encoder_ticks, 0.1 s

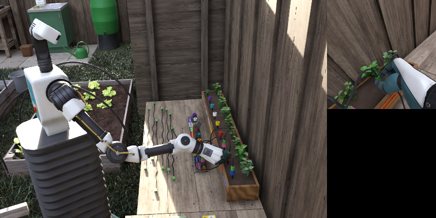R joints 24 31 62 -18 -32 117, 613 -578 139, 85 4 -53, 9 -99 7, 0, tips 21 37 124, 16 58 125, 7 45 62, -10 43 55, -22 42 51. Torso joints 420. Base. Camera -248 -1540 1066, 43 77 -47, 86 -51 -6
2317,2400,2755,1847,1686,3379,0,21,37,124,16,58,125,7,45,62,-10,43,55,-22,42,51,420,0,0,2048

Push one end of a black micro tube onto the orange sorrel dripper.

2315,2400,2736,1854,1716,3370,0,18,63,112,21,31,113,7,45,62,-11,44,55,-22,42,51,419,0,0,2048
